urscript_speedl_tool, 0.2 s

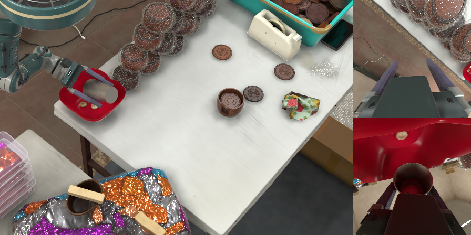R -131 1512 1164, 87 38 -30, 44 -34 83, 65. L -24 1366 1623, 0 100 0, 9 0 -100, 80. Camera 1613, 6 81 58, 100 -7 0

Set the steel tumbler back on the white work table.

speedl(in_tool([-0.097, 0.012, 0.024, 0.16, 0.14, 0.98]), a=5) # right
rq_move(80) # right
speedl(in_tool([0.000, 0.000, 0.000, 0.00, 0.00, 0.00]), a=5) # left
rq_move(0) # left
